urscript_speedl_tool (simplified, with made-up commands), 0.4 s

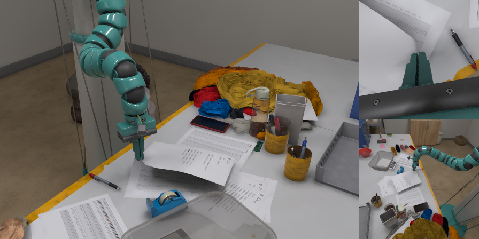R -115 730 1039, 5 100 -7, -86 1 -51, 2. Camera 1586, 1 50 87, 100 -2 0

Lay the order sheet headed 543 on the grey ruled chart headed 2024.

speedl(in_tool([0.017, 0.079, 0.133, 0.00, -0.17, 0.00]), a=5)
rq_move(255)
